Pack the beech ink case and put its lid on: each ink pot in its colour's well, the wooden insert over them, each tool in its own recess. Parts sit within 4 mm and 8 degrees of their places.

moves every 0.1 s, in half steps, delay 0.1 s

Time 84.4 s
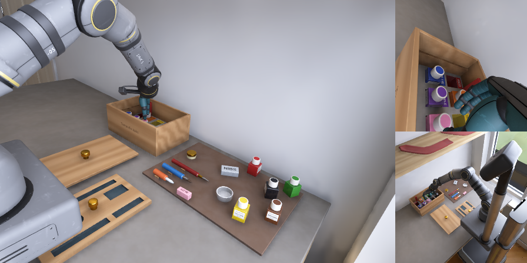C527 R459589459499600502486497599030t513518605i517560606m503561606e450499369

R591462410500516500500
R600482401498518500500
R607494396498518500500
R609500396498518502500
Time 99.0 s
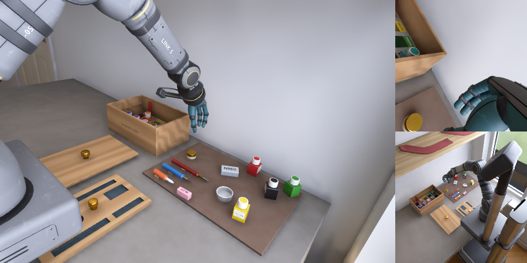C527 R508581422509600496543499590030t512518604i518560605m503561605e454488350

R617500415497496494500e555526444
R617500413497496494500e550530447
R617500413497496492500
R617500415497496492500
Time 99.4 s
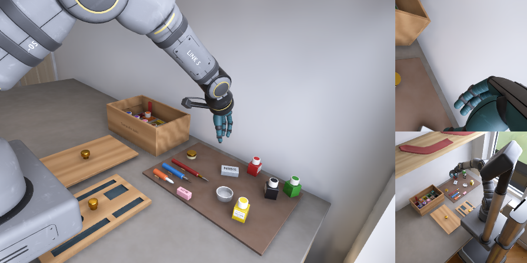C527 R527581408513599495541500591030t512518604i518560605m503561605e463492341

R617502415497496492500
R612506418495494491500
R606512422495494491500
R595520430
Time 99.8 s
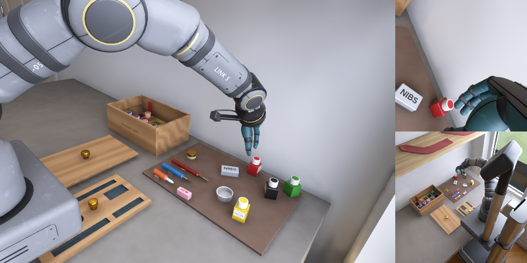C527 R545582395517598493538500593030t512518604i518560605m503561605e471499334

R584528437
R564540453
R542548469
R522540484500500498500
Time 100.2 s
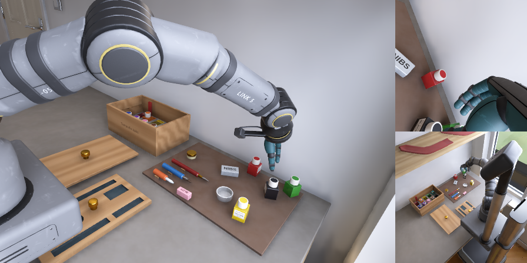C527 R557586385519598492537501593030t512518604i518560605m503561605e476509330

hold
hold
hold
hold
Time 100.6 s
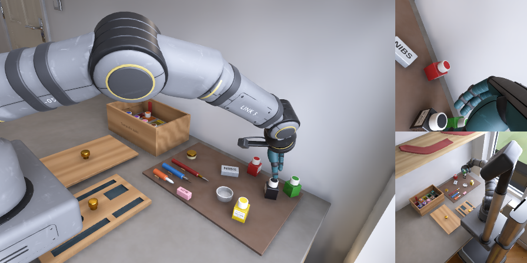C527 R559590384519598492537500593030t512518604i518560605m503561605e478514330

R500500500
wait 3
R500500502
hold
hold
R498516500500498500500t501498500i500503500m501503500
R498532502
R500544502
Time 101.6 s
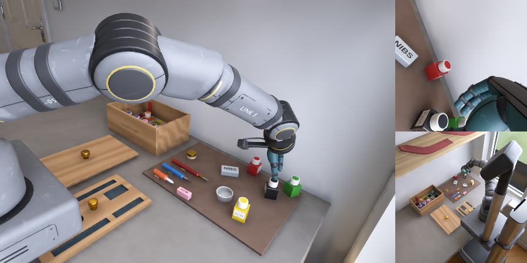C527 R559592384520598492536500593032t513517604i518562605m503562605e478514330

R500546500500498500500
R500534500t500499500
hold
hold
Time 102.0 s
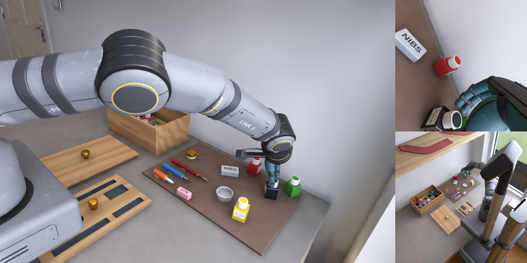C527 R559598384519598492535500594035t513516604i518563605m504563605e480518330

hold
hold
Rt500503500i500498500m500497500
Rt500505500i500495500m500495500
Rm500495500
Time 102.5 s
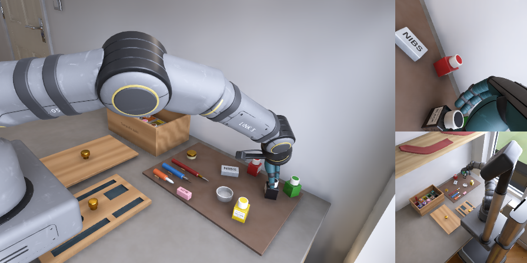C527 R559599384520598492535500594033t513517604i518562605m504562605e480519330

Rt500504500i500495500m500495500
Rt500504500i500495500m500495500
Rt500504500i500495500m500494500
Rt500504500i500495500m500494500
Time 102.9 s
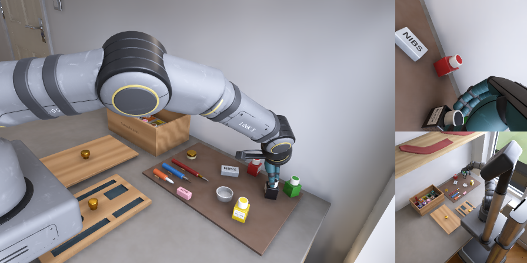C527 R559599384520598492535500594022t513522605i518556605m504556606e480519330

Rt500499500i500495500m500499500
Rt500503499i500499499m500498499
Rt500509497i500496498m500497498
Rt501514496i499495498m500496498
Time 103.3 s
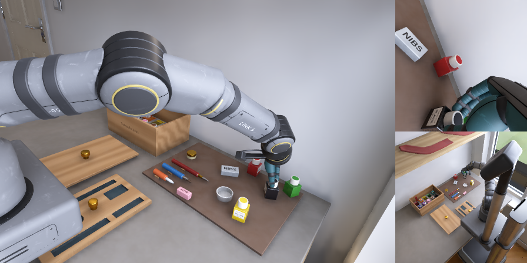C527 R559599384520598492535500594020t513521605i518553605m504554606e480519330

Rt501511498
Rt500509498
R500492500
R498482502
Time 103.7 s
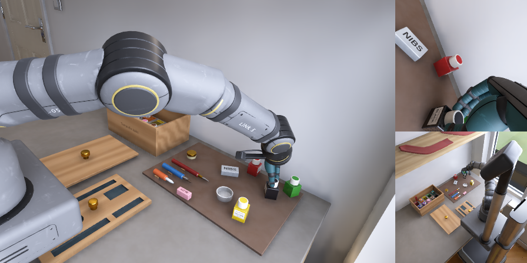C527 R559599384520598492535500594018t513523604i517553605m504554605e480519330

R489468509
R476456517
R452448535
R430446550500504500500
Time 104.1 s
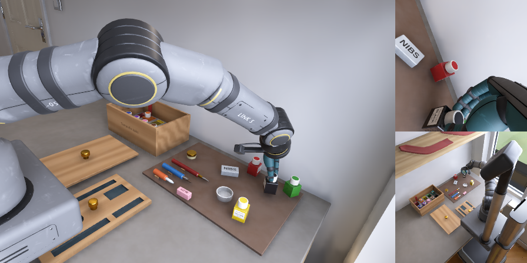C527 R557594385520598492535500594018t513523604i517553605m504554605e479515330

R410446566500514500500t501510497i500494498
R397450573500524502500t501512497i500493498m500495498
R390454576502528502500t501513496i500492498
R390456578502526500500
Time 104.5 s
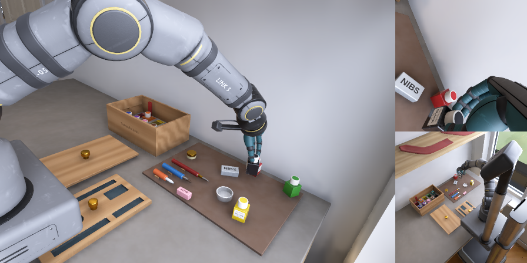C527 R543586396519598491542500591017t513524604i518553605m503554605e472502335

R390456578502524500500
R388456580500522500500
R388456580500520500500
R388456580500520500500
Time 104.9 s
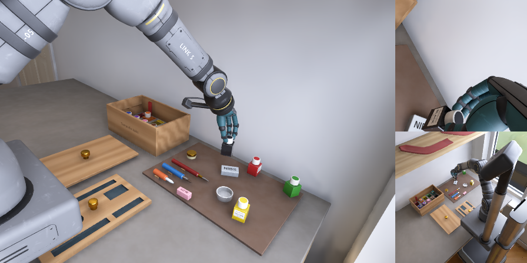C527 R526580409518598489554500584017t513524604i518553605m503554605e458490348

R390456580500520500500
R388456582500520500500
R388456584500520500500
R388456584500520500500
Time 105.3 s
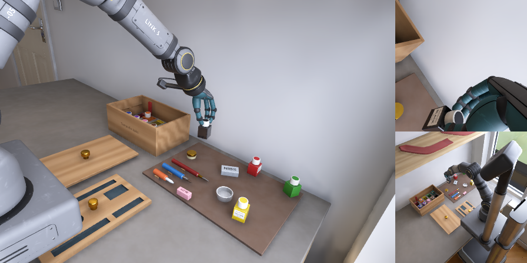C527 R508573421516598487562500578017t513524604i518553605m503554605e440485360

R388458584500524500500
R388460582500524500500
R395466574500524500500
R406474568500522498500
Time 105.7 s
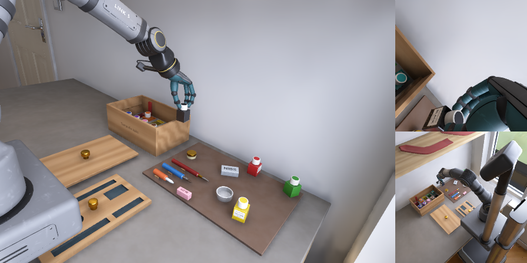C527 R491567434514598486572500570017t513524604i518553605m503554605e423485368

R419488559
R430502550
R452522535
R471538521
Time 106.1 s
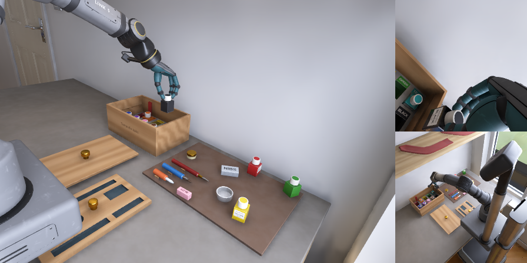C527 R478565444513598484577500564017t513524604i518553605m503554605e413489372

R487536509
hold
hold
hold
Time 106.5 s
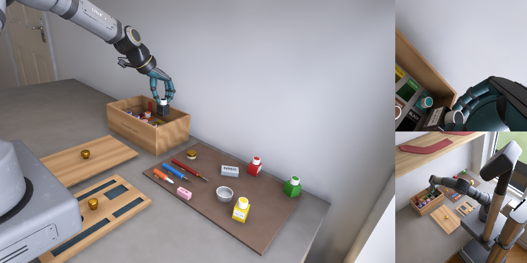C527 R476570446514598484577499564017t513524604i518553605m503554605e411492375

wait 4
R504498498
hold
hold
hold
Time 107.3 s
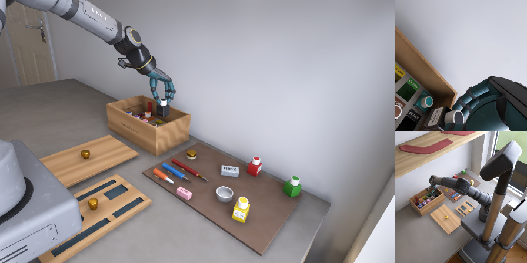C527 R476571446514598484577500564017t513524604i518553605m503554605e411492375

R502516496504504502500
R502536496508508503500
R502560496
R502576498504506500500
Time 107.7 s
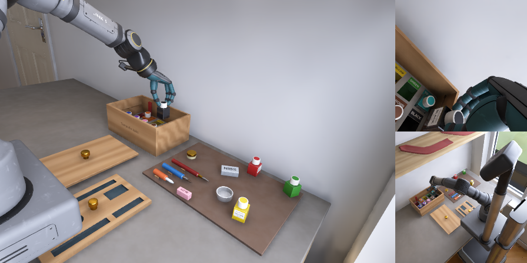C527 R476574445512598486579499562017t513524604i518553605m503554605e411493375

R502580498
R502576498
R502558498
R500540498
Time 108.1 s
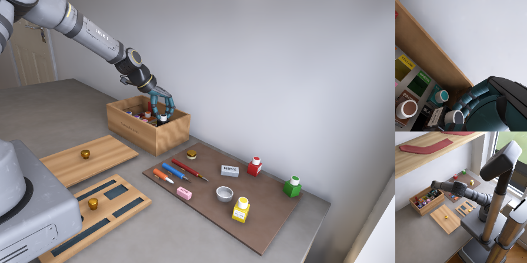C527 R476586445512598487580498560017t513524604i518553605m503554605e410499380

R500522498t500512497i499492497
hold
hold
hold
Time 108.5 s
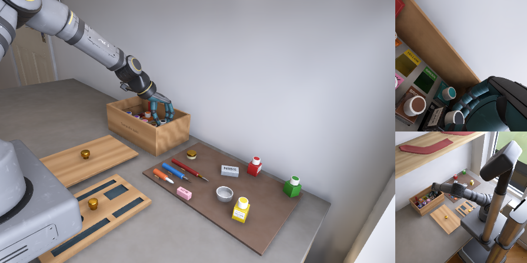C527 R476590445512598487580498560017t512523604i517553605m503554605e410502381

hold
R504500500
R504502500498502500500
R504504500
R502506500
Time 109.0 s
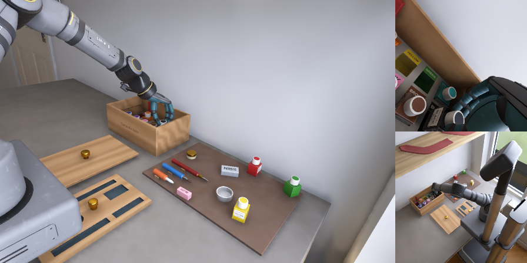C527 R476590445512598486580498560017t512523604i517553605m503554605e410502382

R502512500
R502518500
R502526498
R502530498
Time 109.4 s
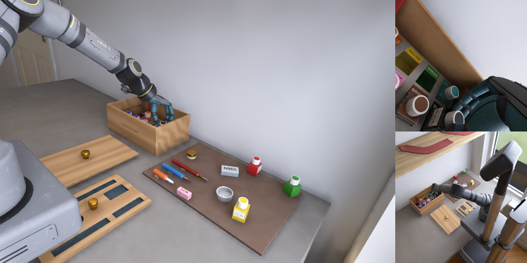C527 R476593446512598486580499560017t512523604i517553605m503554605e410504383

R500530498
R500528498
R500520500
hold
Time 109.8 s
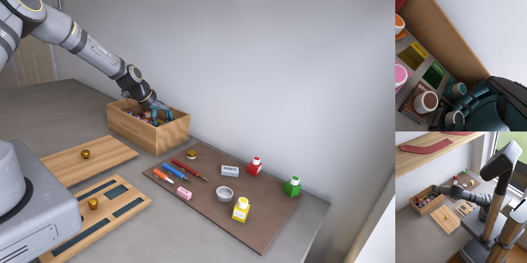C527 R476597446512598486580499560017t512523604i517553605m503554605e410506384

hold
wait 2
Rt501507498i500496499m500497499
Rt501500500i500499500m500499500
Rt500499500i500501500m500501500
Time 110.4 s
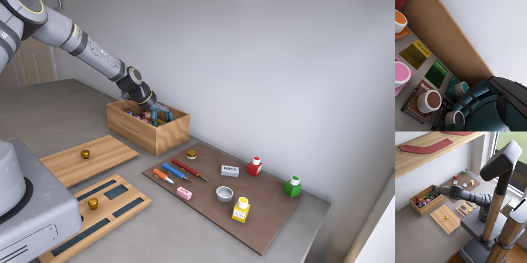C527 R476598446512598486580499560018t512523604i517553605m503554605e410507384

Rt500499500i500502500m500502500
Rt500498500i500502500m500503500
Rt500497500i500503500m500503500
Rt500496500i500505500m500505500
Rt500498500
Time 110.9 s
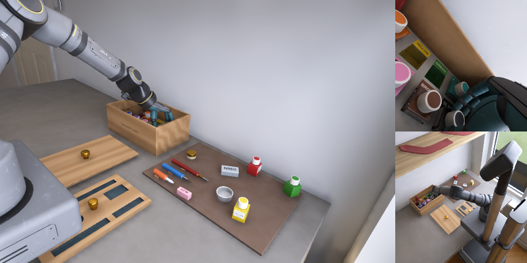C527 R476598446512598486580499560023t512520604i517555605m503557605e410507384

Rt501499500
Ri500502500
R502484498
R502456498
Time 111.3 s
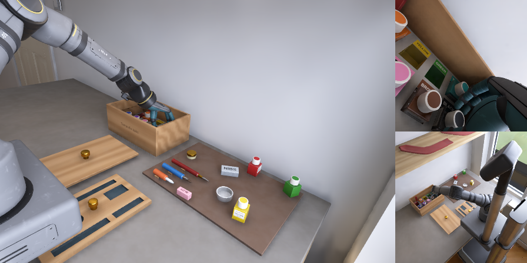C527 R476598446512598486580499560030t513518604i518560605m503561605e410507384

R509426495
R517404490
R541408477502504502500
R569430460508510503500
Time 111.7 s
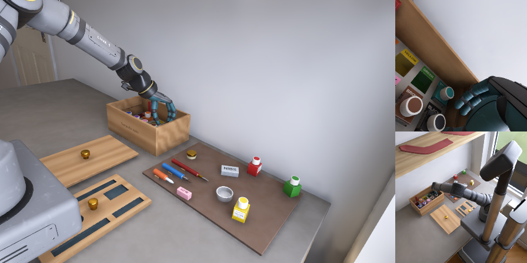C527 R477587445512598486580499560030t513518604i518561605m503561605e410502382

R597460443513518506500
R617482433519524506500
R627494426523528509500
R632498425523528509500
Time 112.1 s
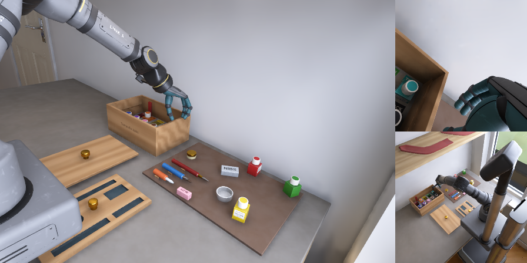C527 R492581437508599493586497552030t513518604i518561605m503561605e417495377

R632502423523528509500
R632504423523526507500
R632506423523526507500
R632506423523526507500
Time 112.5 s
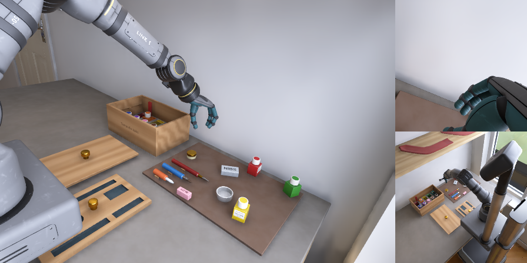C527 R512581425504600504592495538030t513518604i518561605m503561605e432493373

R632506423521526507500
R632504423521526507500
R632506421521526507500
R632506421523526507500
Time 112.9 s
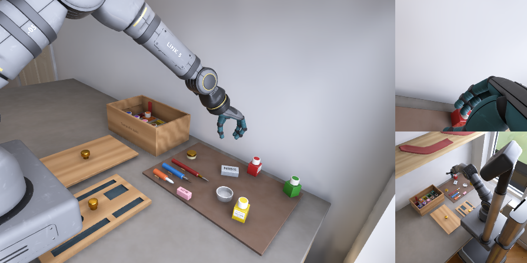C527 R532582413501599515597495524030t513518604i518561605m503561605e448494366

R632506421523528507500
R630506423525528507500
R621508428527530507500
R606510434529534507500
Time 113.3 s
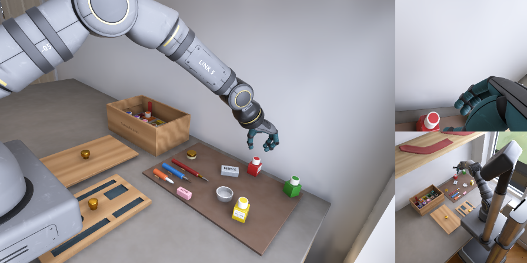C527 R553583401501596527600497508030t513518604i518561605m503561605e462500357

R596512441525530507500
R589516446518520504500
R582522453
R571532460
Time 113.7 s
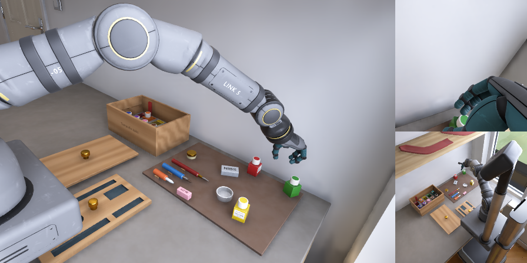C527 R568585392502592539600500494030t513518604i518561605m503561605e472510350

R552532470
R530524481
hold
hold
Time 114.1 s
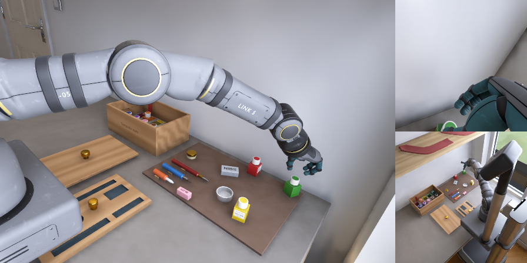C527 R576590387502592540600501493030t513518604i518561605m503561605e477522346

hold
hold
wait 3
R498498502
hold
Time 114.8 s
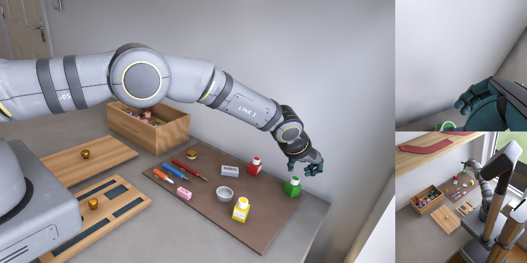C527 R576590387503592540600500493030t513518604i518561605m503561605e478523346

hold
hold
hold
R498516502500504500500t500497500i500502500m500502500
R498532502502506500500
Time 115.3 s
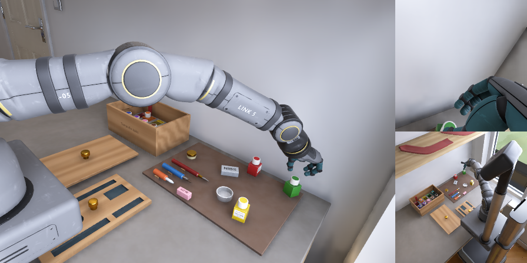C527 R576590387503592540600500493030t513518604i518561605m503561605e477522346

R498544502502506500500
R500544502t500499500
R500534502500502500500
hold
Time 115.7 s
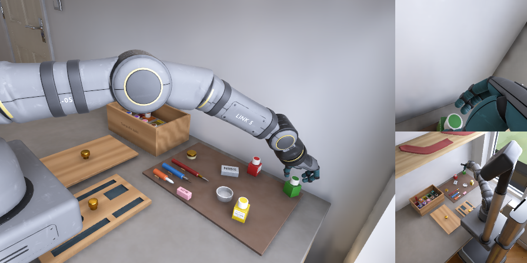C527 R576596387504591541599500490035t513516604i518563605m503563606e478526347

hold
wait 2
Rt500503500i500498500m500497500
Rt500505500i500496500m500494500
Rt500505500i500496500
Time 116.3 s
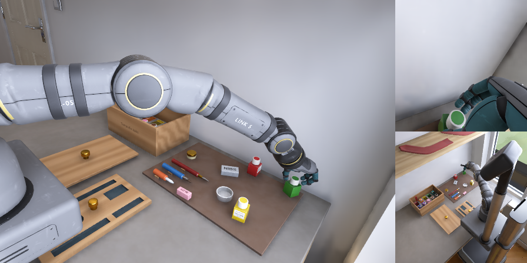C527 R576598388504591540599500490034t513516604i518562605m503562606e478528347

Rt500505500i500496500m500494500
Rt500504500i500496500m500494500
Rt500504500i500496500m500494500
Rt500502500i500496500m500499499
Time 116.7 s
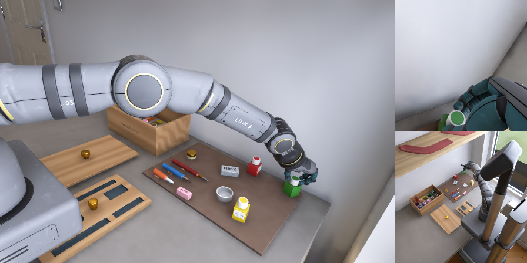C527 R576598388504591540599500490022t513522604i517557605m503555606e478527347

Rt500499500i500496500
Ri500496500
Rt500502500i501500500m500499500
Rt500508498i500498499m501497499
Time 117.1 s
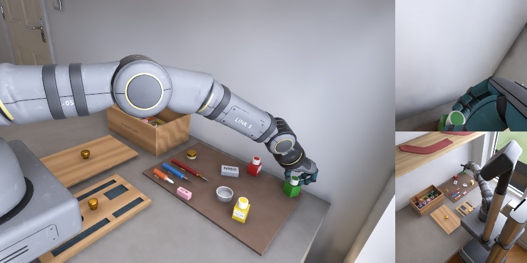C527 R576598388504591540599500490021t513521605i518553605m503555605e478527347

Rt501511498i500497499
R500496500i499495499m500496499
R500484500t501510498
R496468502i500495498m500495498
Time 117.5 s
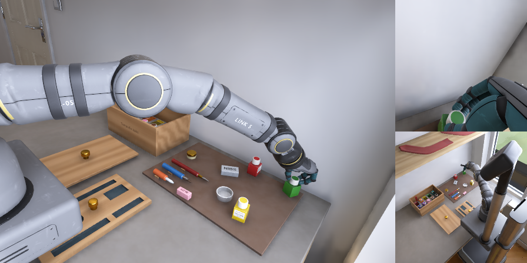C527 R576598388504591540599500490018t513524604i518553605m504555605e478527347

R483448510i500494498
R465436524
R441434543500498500500t500511497
R419438559500494500500t500512496i499494498m500495498
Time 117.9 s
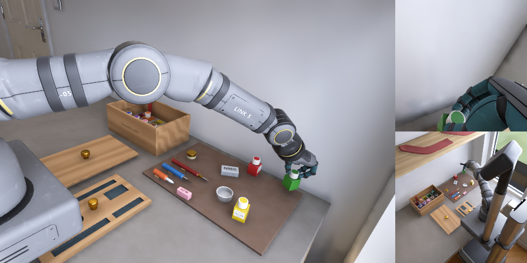C527 R574592389504591541599500490017t513524605i518553605m503554605e476520348

R401448571500488500500t500513496i499493498
R390454580500482500500
R384460583500480500500m501494498
R379464587500480502500
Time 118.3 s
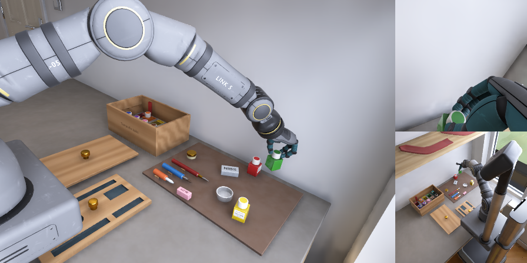C527 R560583400503591541600500495017t513524604i517553605m503554605e468505353

R379468587500482502500
R379468587500484502500
R379468587498484500500
R381468587498486500500
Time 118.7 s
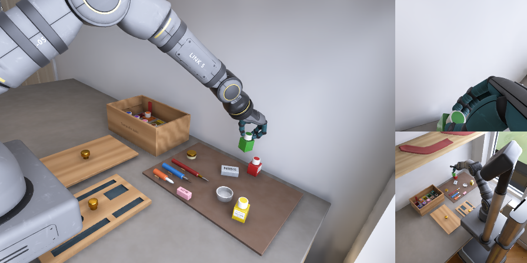C527 R541578414498591541600500505017t513524604i517553605m504554605e458496357

R381468587500486500500
R381468587500486502500
R381468587500484502500
R379468587500484502500
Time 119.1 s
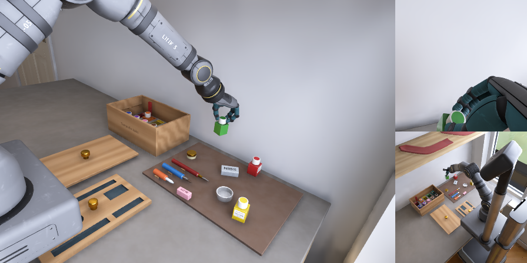C527 R523573428495591540599500512017t513524604i517553605m504554605e445490363

R381468587500484500500
R381468587500484500500
R381468587500484500500
R381470587500482500500
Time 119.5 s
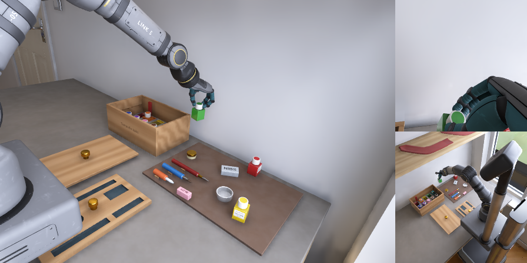C527 R504568442492591540598500521017t513524604i517553605m504554605e433488368

R388476582500482500500
R399482573500484500500
R412494564500488500500
R427506554
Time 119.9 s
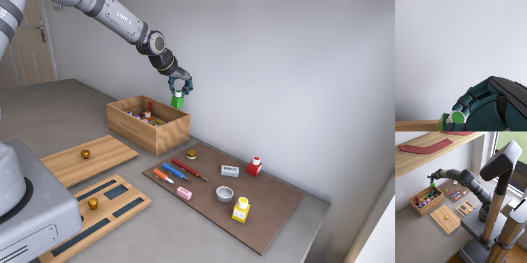C527 R486564455488592538595500530017t513524604i517553605m504554605e424489371

R447526538
R469540523
R485538510
hold
